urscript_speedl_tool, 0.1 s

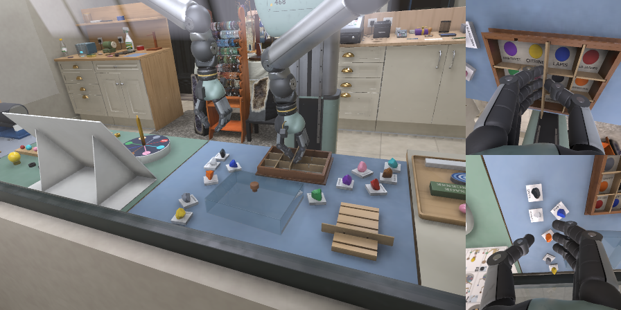R -94 347 916, -1 100 -1, 91 0 -41, 30, tips 0 -24 145, 23 23 147, 0 23 147, -23 23 147. L 157 459 867, 14 99 -3, -90 14 41, 0, tips 0 9 144, 23 -6 147, 0 -6 146, -23 -5 146. Base. Camera 1310, -4 45 89, 100 9 0

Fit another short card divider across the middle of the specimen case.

speedl(in_tool([0.000, 0.000, 0.000, 0.00, 0.00, 0.00]), a=5) # right
rq_move(194) # right
set_thumb([0.000, 0.000, 0.000]) # right
set_index([0.000, 0.000, 0.000]) # right
set_middle([0.000, 0.000, 0.000]) # right
set_ring([0.000, 0.000, 0.000]) # right
speedl(in_tool([-0.003, 0.004, 0.006, 0.01, 0.02, -0.04]), a=5) # left
rq_move(255) # left
set_thumb([0.000, 0.000, 0.000]) # left
set_index([0.000, 0.000, 0.000]) # left
set_middle([0.000, 0.000, 0.000]) # left
set_ring([0.000, 0.000, 0.000]) # left
set_base([0.000, 0.000, 0.00])
